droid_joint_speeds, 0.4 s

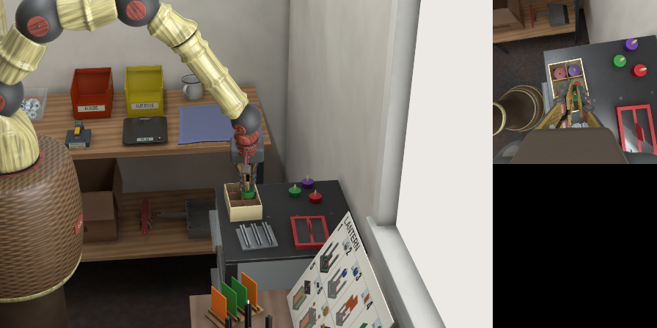R joints -14 35 37 74 40 37 -117, 626 258 100, -4 39 -92, 99 12 1, 8. Torso joints 414. Camera 864 -1671 1255, -11 86 -49, 99 12 0

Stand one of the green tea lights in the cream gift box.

[-0.04, -0.07, 0.06, 0.06, -0.03, 0.06, -0.25, 0.93, 0.000]
